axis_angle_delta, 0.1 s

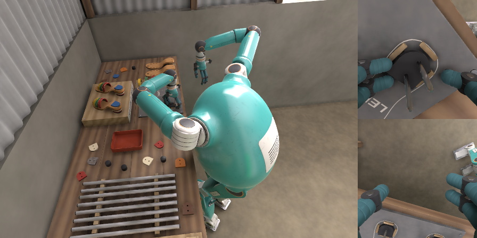R 375 -383 113, -1 0 -100, -89 45 1, 72, tips 0 -45 146, 12 44 147, -12 44 146. L 439 -146 21, 0 1 -100, -99 10 0, 56, tips 0 36 134, 12 -37 136, -12 -36 135. Base. Camera -232 679 956, 43 -56 -71, -82 -57 -4

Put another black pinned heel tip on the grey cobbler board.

right position: 0.0 0.0 0.0; gripper: 7.2; thumb: 0.0 0.0 0.0; index: 0.0 0.0 0.0; middle: 0.0 0.0 0.0
left position: -0.2 -0.2 -0.1; rotation: 0.74 0.66 0.17 0.1; thumb: 0.0 0.0 0.0; index: 0.0 0.1 0.0; middle: 0.0 0.0 0.0
base: 0.0 0.0 0.0
